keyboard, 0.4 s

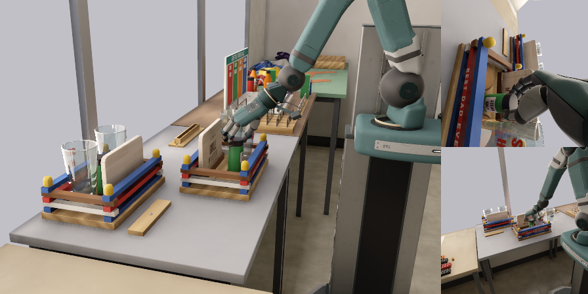R 53 388 1214, -25 88 40, -87 -3 -49, 34, tips 15 23 124, 24 72 125, 6 72 125. Base. Camera 1312, 0 32 95, 100 -1 0

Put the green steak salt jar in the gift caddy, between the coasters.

> f5 k5 e5 l2 x15
